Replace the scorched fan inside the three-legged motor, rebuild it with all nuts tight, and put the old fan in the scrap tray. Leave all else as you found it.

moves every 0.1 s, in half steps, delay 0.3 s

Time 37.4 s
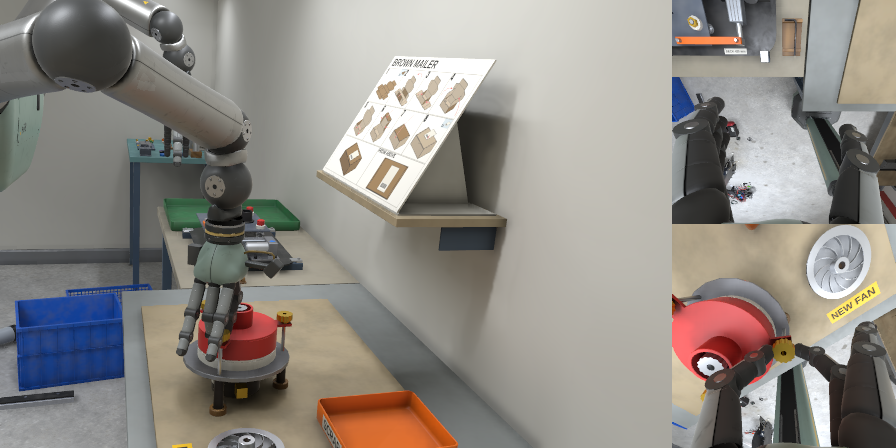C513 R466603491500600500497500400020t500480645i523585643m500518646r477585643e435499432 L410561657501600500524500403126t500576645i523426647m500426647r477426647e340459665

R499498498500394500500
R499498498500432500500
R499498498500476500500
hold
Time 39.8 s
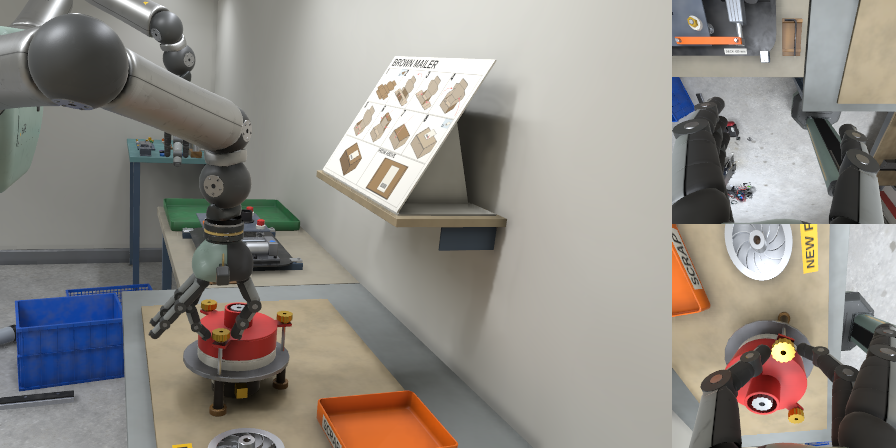C513 R466603491500600500400500497030t500475645i523600631m500523646r477600631e434505430 L410561656501600500524500403126t500576645i523426647m500426647r477426647e340459665

R498498499500606500500i500503497r500503497e503492503
R498500499502564501500
R500500500500524500500
R498498499
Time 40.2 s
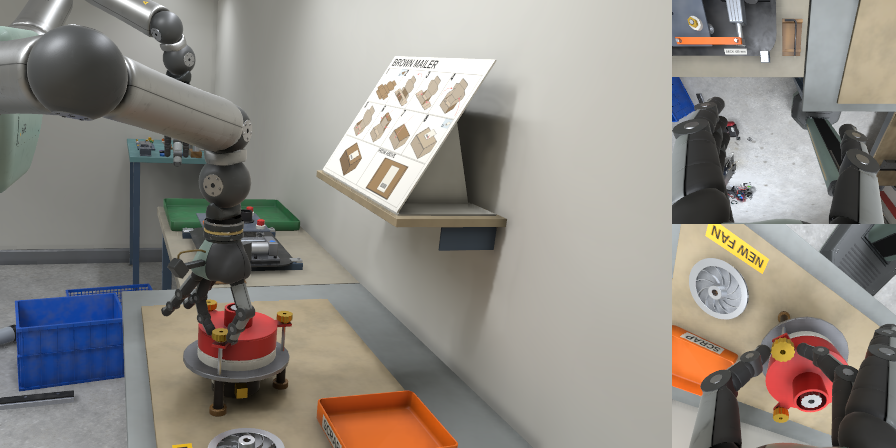C513 R466603491500600500432500573030t500475645i523600632m500523646r477600632e435506430 L410561656501600500524500403126t500576645i523426647m500426647r477426647e340459665

hold
Rt500503500i500503498m500499500r500502498
R498498499500496500500t500506500m500495500
R498498499500490500500
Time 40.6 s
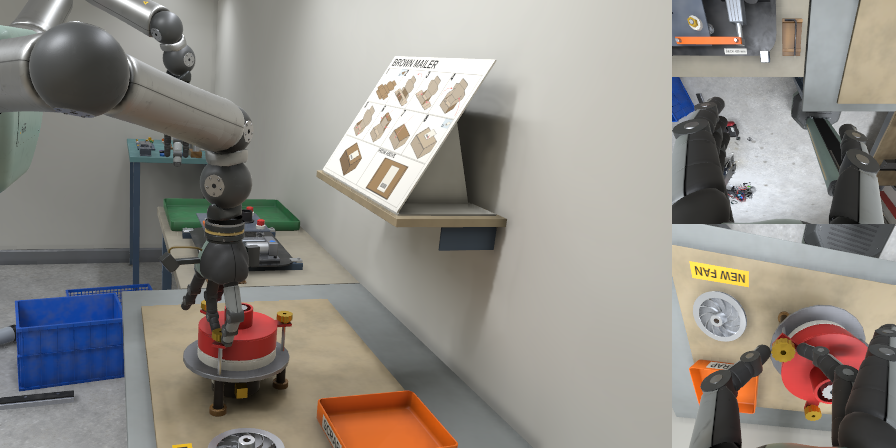C513 R466603491500600500448500585030t500475645i523600631m500523646r477600631e435506430 L410561656501600500524500403126t500576645i523426647m500426647r477426647e340459665

R498498499500482500500t500501500m500495500r500503497
R496498501500470500500t500503499m500499500
R496498501500438500500t500508497i500498502m500490496r500502498
R498498499500404500500t500515494i500494505m500482492r500499501e500488500
